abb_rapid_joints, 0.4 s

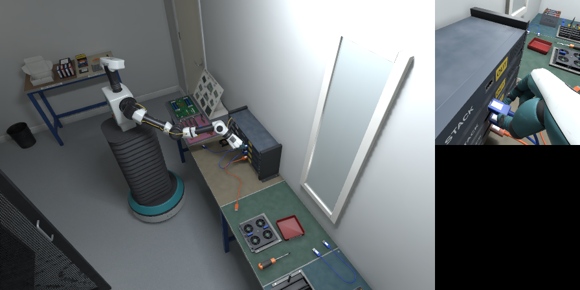R joints 48 40 47 -1 -59 80, 561 -710 189, 52 -5 -85, -2 -100 5, 6, tips 15 32 124, 15 61 125, 7 45 63, -10 43 56, -22 42 51. Torso joints 403. Base. Camera -246 -1814 1564, 34 63 -70, 84 -53 -6
MoveAbsJ [48.0,40.4,46.8,-1.0,-59.0,79.6], vmax, fine, tool0;
g_MoveTo 6.4;
Set_thumb [14.9,31.8,123.5];
Set_index [15.4,61.4,125.0];
Set_middle [6.8,45.1,62.5];
Set_ring [-9.9,43.0,55.7];
Set_little [-21.7,42.0,50.7];
Set_torso [403.4];
Set_base [0.0,0.0,0.0];

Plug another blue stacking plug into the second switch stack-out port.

MoveAbsJ [46.1,41.1,49.4,0.6,-59.5,80.0], vmax, fine, tool0;
g_MoveTo 0.0;
Set_thumb [18.5,62.2,110.7];
Set_index [21.7,30.0,109.5];
Set_middle [6.7,45.1,62.6];
Set_ring [-10.1,43.3,55.4];
Set_little [-21.3,42.0,50.7];
Set_base [0.3,0.0,0.1];
